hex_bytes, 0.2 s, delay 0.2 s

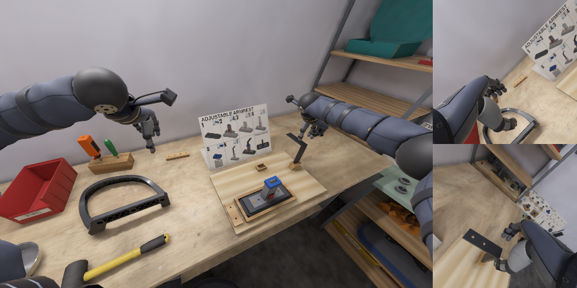R 422 424 533, 1 100 -1, 92 0 38, 50, tips 15 14 124, 24 79 125, 7 79 126, -10 41 66, -21 39 60. L -194 287 346, 0 100 0, 18 0 -98, 64, tips 15 -7 124, 21 -86 126, 4 -86 125, -13 -87 122, -28 -89 109. Base. Head 7 41. Camera 647, 0 66 75, 100 0 0

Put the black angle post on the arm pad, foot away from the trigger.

8067FC8BA7EC7E38017B380080080080080080080080080080080080080080080080080080080080080053C800800800800800800800800800800800800800800800800800800800800
